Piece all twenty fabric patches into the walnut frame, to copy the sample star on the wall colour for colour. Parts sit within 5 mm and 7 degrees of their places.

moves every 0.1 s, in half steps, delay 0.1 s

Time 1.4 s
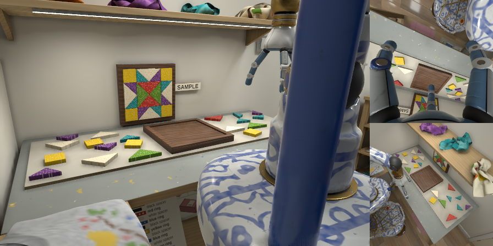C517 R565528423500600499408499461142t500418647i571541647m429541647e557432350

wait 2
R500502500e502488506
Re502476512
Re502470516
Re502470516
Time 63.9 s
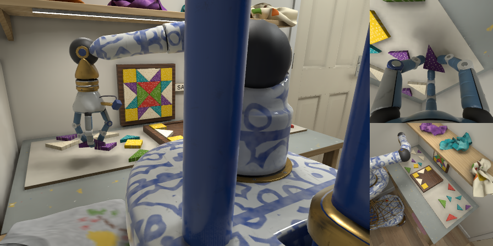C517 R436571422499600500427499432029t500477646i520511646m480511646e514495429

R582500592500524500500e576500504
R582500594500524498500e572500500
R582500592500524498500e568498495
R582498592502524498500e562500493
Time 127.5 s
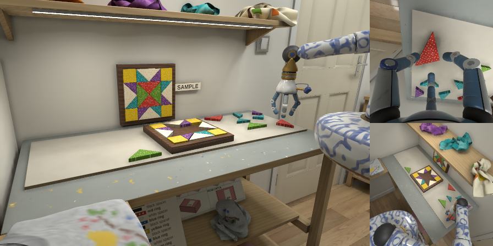C517 R610572517499600499401499484054t500465647i531517647m470517647e683494483

R502548504500498500500
R502546502
R500530500e498522504
R500514500
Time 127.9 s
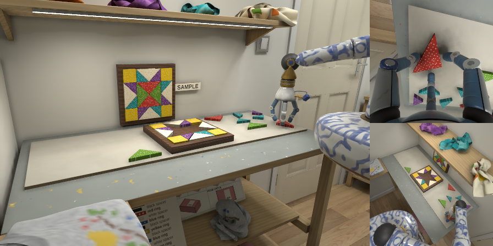C517 R610581517499600499401499483054t500465647i531517647m470517647e682497484

hold
hold
hold
Rt500506500i494497500m505497500
Rt500511500i490494500m510494500
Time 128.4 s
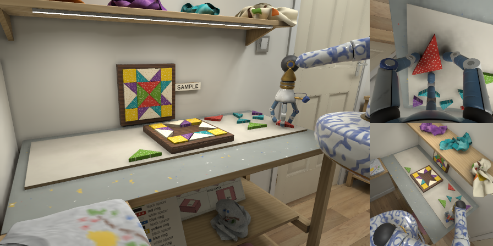C517 R610582517499600499401499483054t500465647i530517647m470517647e683499485

Rt500503499i496498499m504498499
Rt500503499i495497498m505497498
R500490500t500503498
R500474500500500498500t500506499i494496498m505497499
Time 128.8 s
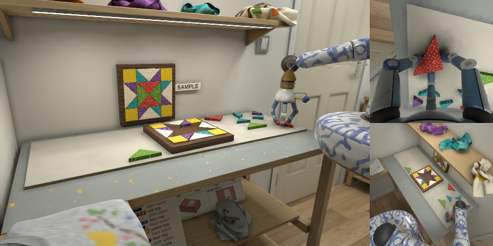C517 R610582517499600499401499483043t500470646i526515647m475514646e683499485

R490460494500504498500
R472454487500508500500
R450458479500516500500e468478511
R431474468500522500500m505497498e452490519
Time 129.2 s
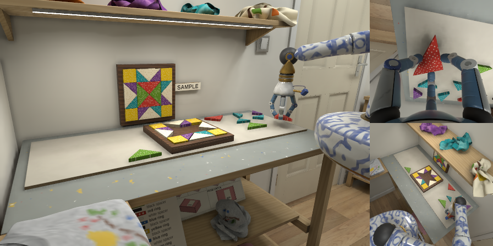C517 R606573515500600500401500488042t500471647i526515646m475514647e681494485

R413488460500528500500e435494525
R401496456500532500500e421496526
R395500452500534500500e413498524
R393500452500534502500e408502520
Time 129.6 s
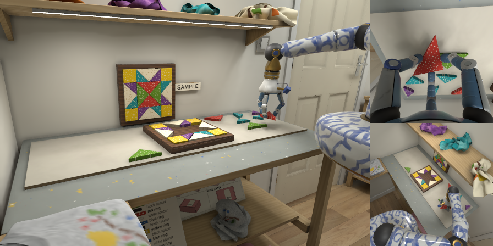C517 R587571506501600500401501510042t500471647i526515646m475514646e667492490

R395500452500534502500e406502514
R395500450500534502500e402500508
R393498450500534502500e400502502
R393498452500536502500e398506496
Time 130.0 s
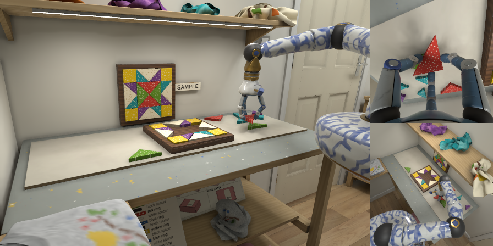C517 R564571496501600500406501535042t500471647i526515646m475514646e646492493

R395500452500536502500e400510490
R395500452500534502500e400508482
R395500452500534502500e399506474
R395500452502534502500e401506466
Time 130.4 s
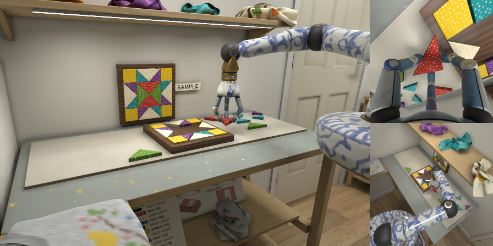C517 R540571485501600499419501559042t500471647i526515646m475514646e623493491

R395498452502534502500i495495499e399510458
R395498452502534502500e399514450
R405500456500532502500e411516448
R419502462500526502500e423516448
